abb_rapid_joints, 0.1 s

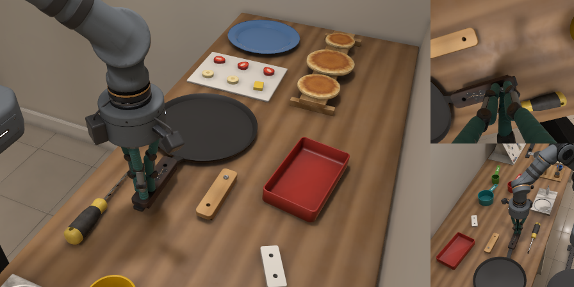R joints 48 -95 32 103 -13 51 -172, 420 157 63, 0 1 -100, 43 -90 -1, 10. Torso joints 779. Camera 758 -301 647, -30 70 -65, 91 40 1
MoveAbsJ [48.0,-94.8,32.3,103.3,-13.2,51.1,-172.4], vmax, fine, tool0;
g_MoveTo 9.5;
Set_torso [779.3];

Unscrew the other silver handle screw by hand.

g_MoveTo 19.7;
